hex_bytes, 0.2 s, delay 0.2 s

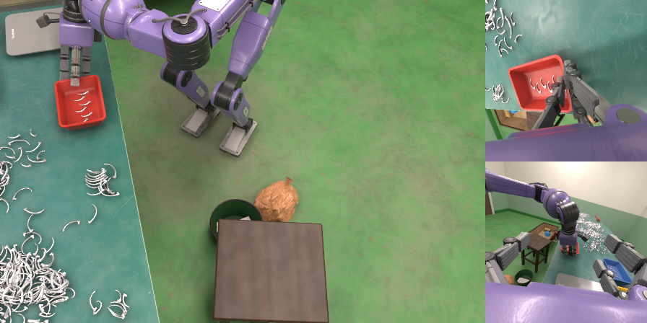R -419 774 1132, 36 7 -93, -93 -2 -37, 128. L -389 979 857, -17 91 -39, -26 34 90, 6. Camera 1771, 5 85 53, 100 -6 0

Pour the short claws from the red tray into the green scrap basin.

80080080080080080000182D7C6761800800800FF3
